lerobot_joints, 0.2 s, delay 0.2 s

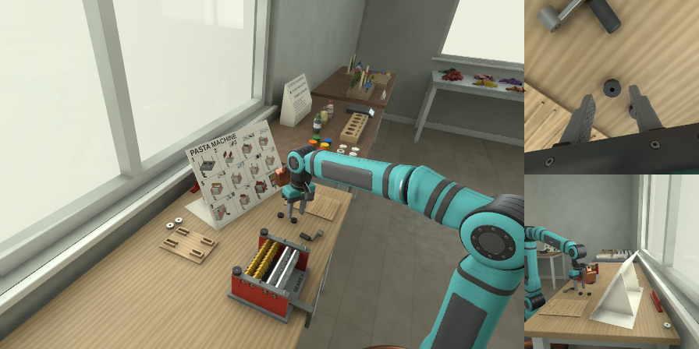R joints 28 0 105 0 74 8, 581 -277 46, 0 0 -100, 59 81 0, 44. Base. Camera 358 576 740, 34 -78 -53, -90 -43 6
{"j1.pos": 28.1, "j2.pos": 0.0, "j3.pos": 105.4, "j4.pos": 0.1, "j5.pos": 74.2, "j6.pos": 8.0, "grip.pos": 40, "forward.pos": 0.0, "left.pos": 0.0, "turn_left.pos": 0.0}

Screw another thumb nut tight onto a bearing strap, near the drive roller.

{"j1.pos": 28.0, "j2.pos": 0.4, "j3.pos": 106.7, "j4.pos": 0.1, "j5.pos": 72.7, "j6.pos": 8.0, "grip.pos": 33, "forward.pos": 0.0, "left.pos": 0.0, "turn_left.pos": 0.0}
